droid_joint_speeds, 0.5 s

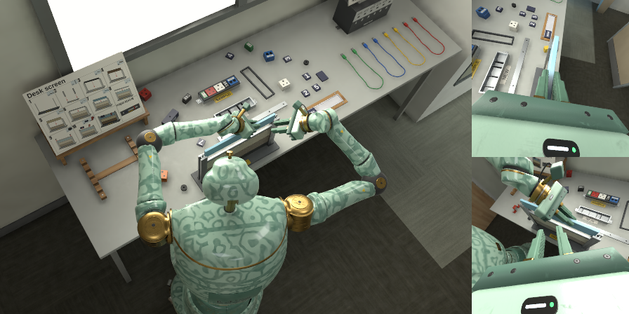R joints 78 79 -41 123 -85 79 -40, 436 -235 1139, 33 69 -64, 90 -44 -1, 23. L joints 105 4 -98 87 -119 41 20, 531 -188 1009, 33 -70 -63, -91 -42 0, 10. Torso joints 277. Base. Camera -433 164 2642, 45 -13 -88, -15 -99 8

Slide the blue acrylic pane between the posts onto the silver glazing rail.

[0.00, 0.00, 0.00, 0.00, 0.00, 0.00, 0.00, 0.79, -0.09, 0.00, -0.04, 0.00, -0.12, -0.05, 0.07, 1.00, 0.000, 0.000, 0.000, 0.000]
